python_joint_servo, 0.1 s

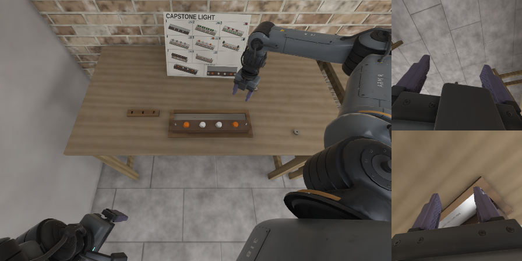R joints 90 89 -106 93 -75 -1 2, 347 -593 926, -1 0 -100, -100 -4 1, 59. L joints 140 21 -132 134 -45 21 -155, 340 121 1077, 0 0 -100, 20 -98 0, 94. Torso joints 455. Base. Head -52 63. Camera 199 -50 1568, 28 -36 -89, -79 -62 0
right.servo_j([1.573, 1.556, -1.844, 1.629, -1.308, -0.011, 0.029])
right.gripper.move(0.059)
left.servo_j([2.450, 0.369, -2.306, 2.343, -0.782, 0.370, -2.701])
left.gripper.move(0.094)
torso.move(0.455)
base.move(0.000, 0.000, 0.000)
head.move(-0.906, 1.100)

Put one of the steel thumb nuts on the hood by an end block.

right.servo_j([1.550, 1.566, -1.826, 1.474, -1.298, 0.022, -0.348])
head.move(-0.904, 1.100)
